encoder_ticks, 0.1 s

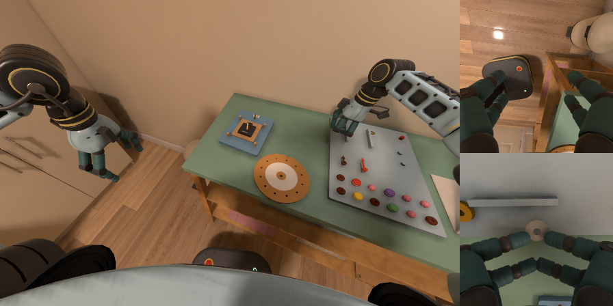R joints 91 46 -89 60 96 -87 -150, 593 -348 36, 4 11 -99, -96 29 0, 13, tips 19 -14 109, 19 15 109, -19 6 108, -19 -6 108. L joints 122 89 -102 134 -75 104 37, 324 315 121, 0 0 -100, 98 -18 0, 79, tips 19 47 131, 19 -48 131, -19 -48 131, -19 48 131. Torso joints 560. Base. Camera 127 8 452, 60 6 -80, 11 -99 0
3079,2574,1032,2725,3135,1053,339,13,19,-14,109,19,15,109,-19,6,108,-19,-6,108,3441,3063,888,3575,1191,3231,2465,79,19,47,131,19,-48,131,-19,-48,131,-19,48,131,560,0,0,2048

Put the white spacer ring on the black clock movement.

3112,2542,1049,2785,3132,1017,470,0,19,-12,108,19,11,107,-19,5,108,-19,-5,108,3441,3063,887,3575,1190,3231,2465,79,19,48,131,19,-48,131,-19,-48,131,-19,48,131,560,0,0,2048
